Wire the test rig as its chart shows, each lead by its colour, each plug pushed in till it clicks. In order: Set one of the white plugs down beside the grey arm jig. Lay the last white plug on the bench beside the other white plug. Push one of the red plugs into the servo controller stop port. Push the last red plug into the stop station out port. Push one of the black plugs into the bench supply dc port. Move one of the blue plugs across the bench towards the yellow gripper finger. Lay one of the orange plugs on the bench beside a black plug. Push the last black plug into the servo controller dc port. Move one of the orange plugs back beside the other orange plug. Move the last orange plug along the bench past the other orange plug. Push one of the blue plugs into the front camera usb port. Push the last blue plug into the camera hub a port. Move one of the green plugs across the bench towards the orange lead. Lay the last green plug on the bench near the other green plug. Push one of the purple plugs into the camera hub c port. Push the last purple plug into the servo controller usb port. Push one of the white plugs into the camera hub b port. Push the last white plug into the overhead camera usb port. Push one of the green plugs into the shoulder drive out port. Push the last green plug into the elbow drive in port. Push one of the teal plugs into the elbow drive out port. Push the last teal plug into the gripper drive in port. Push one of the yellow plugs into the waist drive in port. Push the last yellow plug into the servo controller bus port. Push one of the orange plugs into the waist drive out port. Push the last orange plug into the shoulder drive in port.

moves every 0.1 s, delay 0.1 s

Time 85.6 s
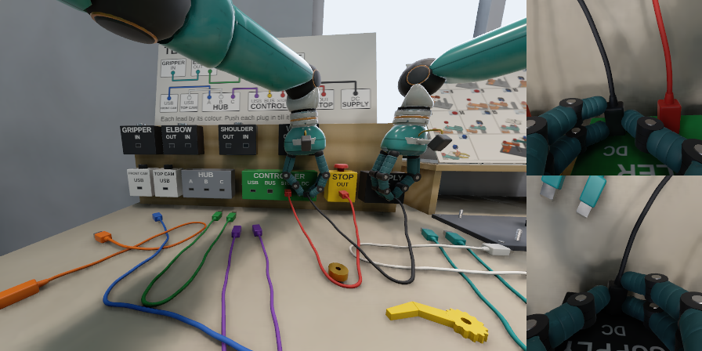C509 R568525349492599508401493488008t500488644i512514646m488513646e616457285 L520526354509599508403507524010t500514645i512486646m488489645e469467291 E491509

hold
hold
R501501501 E510500
E535500
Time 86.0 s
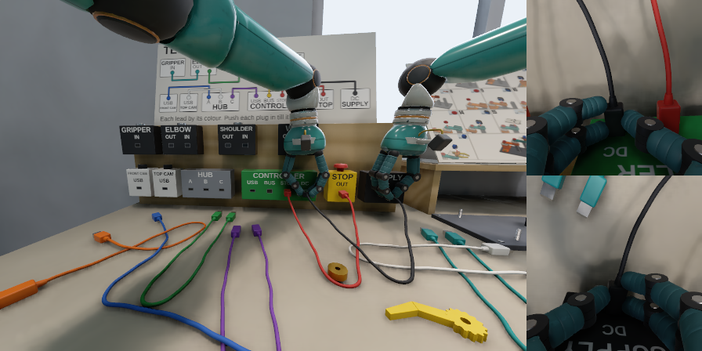C509 R568525349492599508401493488008t500488644i512514646m488513646e616457284 L520526354509599507403507524009t500514645i512486646m488489645e469466291 E491509

E567500
E593500
L501501501 E602500
E591500
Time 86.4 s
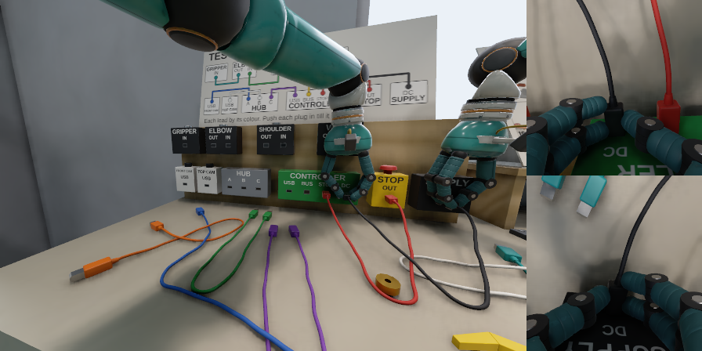C509 R594525329494599510401493511008t500488644i512514646m488513646e625457255 L548526345510599505411507546009t500514645i512486646m488489645e484466295 E504509

E562500
hold
hold
hold
